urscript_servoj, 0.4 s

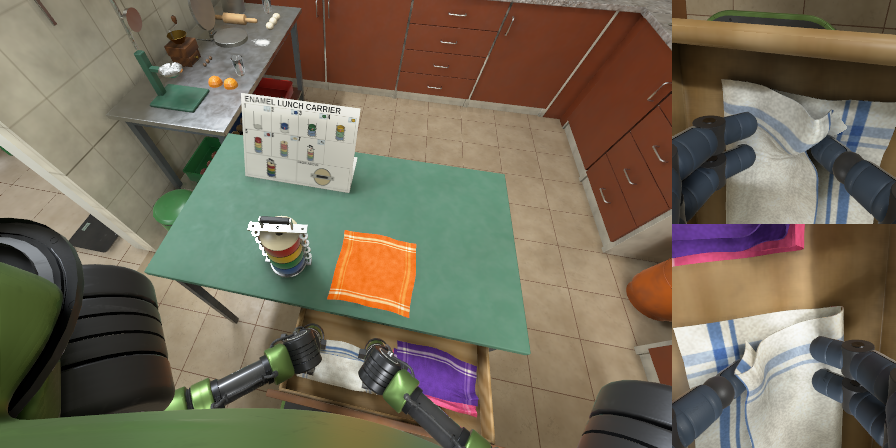R joints -58 -29 107 -24 -66 -114, 185 -70 733, -25 0 -97, -97 0 25, 34, tips 0 -26 145, 12 25 146, -12 25 146. L joints -50 -34 109 -22 -61 -123, 187 109 733, -25 0 -97, 97 -1 -25, 34, tips 0 26 146, 12 -25 147, -12 -25 147. Torso joints 679. Base. Camera 98 14 1670, 52 11 -85, 21 -98 0
servoj([-1.0188, -0.5067, 1.8683, -0.4114, -1.1564, -1.9914]) # right
rq_move(186) # right
set_thumb([0.000, -0.026, 0.145]) # right
set_index([0.012, 0.025, 0.146]) # right
set_middle([-0.012, 0.025, 0.146]) # right
servoj([-0.8658, -0.5865, 1.9106, -0.3815, -1.0565, -2.1407]) # left
rq_move(186) # left
set_thumb([0.000, 0.026, 0.146]) # left
set_index([0.012, -0.025, 0.147]) # left
set_middle([-0.012, -0.025, 0.147]) # left
set_torso([0.679])
set_base([0.000, 0.000, 0.0000])

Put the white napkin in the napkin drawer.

servoj([-1.0449, -0.5167, 1.8784, -0.4927, -1.1366, -1.9329]) # right
rq_move(185) # right
set_index([0.012, 0.025, 0.147]) # right
servoj([-0.9030, -0.5958, 1.9190, -0.4691, -1.0348, -2.0644]) # left
